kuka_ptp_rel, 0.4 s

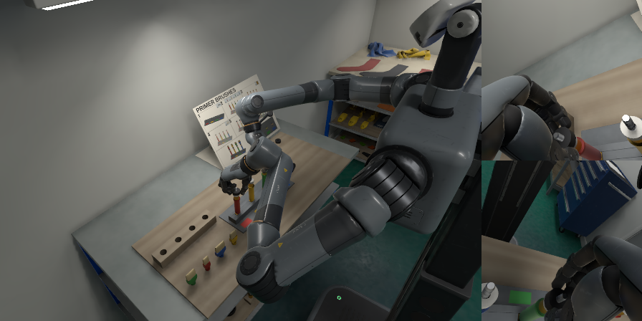R joints 65 35 -60 86 109 -92 -86, 498 -13 156, 1 0 -100, -84 54 -1, 21, tips 16 24 124, 25 64 125, 6 60 126, -13 40 67. L joints 31 52 -53 128 19 -93 85, 514 142 154, 0 -1 -100, -95 -30 0, 24, tips 17 -25 123, 25 -64 124, 6 -66 124, -13 -40 67. Torso joints 750. Camera 38 711 875, 48 -61 -63, -81 -58 -6

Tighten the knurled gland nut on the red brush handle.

R: PTP_REL {A1 -3.75, A2 6.55, A3 0.97, A4 8.63, A5 -2.40, A6 12.47, A7 17.67}
R: GRIP(2.4)
R: SET_thumb({thumb_x 2.9, thumb_y 28.6, thumb_z -9.9})
R: SET_index({index_x -1.2, index_y -15.5, index_z -5.5})
R: SET_middle({middle_x 0.0, middle_y -7.2, middle_z -5.6})
R: SET_ring({ring_x 0.0, ring_y -0.1, ring_z -3.6})
L: PTP_REL {A1 -1.79, A2 8.88, A3 1.95, A4 2.46, A5 7.07, A6 18.13, A7 -17.61}
L: GRIP(21.7)
L: SET_index({index_x -1.4, index_y 7.0, index_z 0.7})
L: SET_middle({middle_x 0.0, middle_y -0.9, middle_z 1.0})
